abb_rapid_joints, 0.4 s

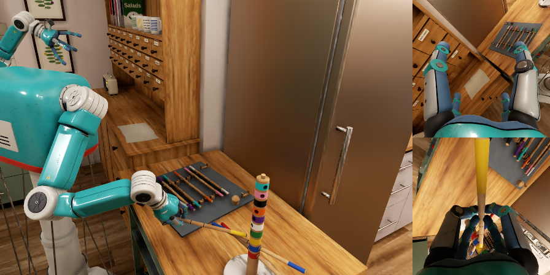R joints -44 1 72 124 -114 82 161, 11 -602 1008, 51 -22 -83, 58 -62 53, 13, tips 0 -13 123, 14 0 123, 0 13 123, -13 0 122. L joints 70 67 -12 128 -77 76 -56, 359 146 1455, 43 -72 -55, -80 -59 14, 126, tips 0 73 123, 73 0 123, 0 -73 123, -73 0 123. Torso joints 624. Base. Camera -629 -966 1628, 84 36 -41, 40 -91 2
T_ROB_R: MoveAbsJ [-43.8,1.5,72.1,123.8,-114.1,82.4,160.9], vmax, fine, tool0;
T_ROB_R: g_MoveTo 12.8;
T_ROB_R: Set_thumb [0.0,-12.8,122.8];
T_ROB_R: Set_index [14.0,0.0,122.8];
T_ROB_R: Set_middle [0.0,13.4,122.6];
T_ROB_R: Set_ring [-12.7,0.0,122.4];
T_ROB_L: MoveAbsJ [70.0,67.1,-12.0,128.2,-77.2,76.1,-55.7], vmax, fine, tool0;
T_ROB_L: g_MoveTo 126.1;
T_ROB_L: Set_thumb [0.0,72.7,123.1];
T_ROB_L: Set_index [72.8,0.0,123.1];
T_ROB_L: Set_middle [0.0,-72.8,123.1];
T_ROB_L: Set_ring [-72.8,0.0,123.1];
Set_torso [624.0];
Set_base [0.0,0.0,0.0];

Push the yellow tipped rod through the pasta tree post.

T_ROB_R: MoveAbsJ [-43.6,1.9,72.2,123.1,-114.2,82.3,160.7], vmax, fine, tool0;
T_ROB_R: g_MoveTo 0.0;
T_ROB_R: Set_thumb [0.0,3.3,113.8];
T_ROB_R: Set_index [-10.5,0.0,107.2];
T_ROB_R: Set_middle [2.0,-11.6,104.6];
T_ROB_R: Set_ring [9.9,0.0,107.0];
Set_base [0.3,0.0,0.0];
